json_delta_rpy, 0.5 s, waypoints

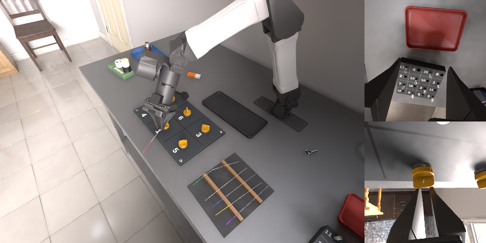R 470 -503 37, 57 22 -79, -40 91 -3, 15. L 259 48 138, 2 -4 -100, 4 100 -3, 75. Camera 646 -159 496, -40 -52 -75, -78 62 -1

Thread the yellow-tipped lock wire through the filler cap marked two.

{"right": {"position": {"x": 6.2, "y": 3.6, "z": 19.5}, "rotation": {"roll": -0.7, "pitch": -0.5, "yaw": -5.3}, "grip": 0.19}, "left": {"position": {"x": 0.0, "y": -0.2, "z": 0.0}}}
